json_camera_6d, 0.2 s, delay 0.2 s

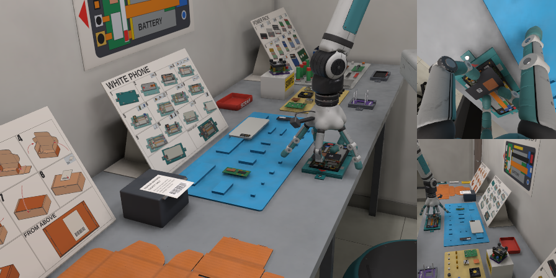R 310 45 1220, 6 92 39, 46 -37 81, 46, tips 0 -32 133, 100 -33 140, 18 25 133, -17 24 132, -95 -31 142. Base. Camera 576, -6 -92 -39
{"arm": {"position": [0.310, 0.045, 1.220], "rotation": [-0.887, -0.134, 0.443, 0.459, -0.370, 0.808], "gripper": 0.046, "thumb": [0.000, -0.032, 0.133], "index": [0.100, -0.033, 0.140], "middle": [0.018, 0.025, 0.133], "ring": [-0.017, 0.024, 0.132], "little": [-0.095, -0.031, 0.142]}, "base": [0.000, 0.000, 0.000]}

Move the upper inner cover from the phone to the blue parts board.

{"arm": {"position": [0.309, 0.021, 1.210], "rotation": [-0.887, -0.133, 0.443, 0.459, -0.371, 0.807], "gripper": 0.031, "thumb": [0.000, -0.029, 0.131], "index": [0.102, -0.034, 0.138], "middle": [0.016, 0.022, 0.131], "ring": [-0.016, 0.022, 0.131], "little": [-0.096, -0.031, 0.142]}, "base": [0.000, 0.000, 0.000]}
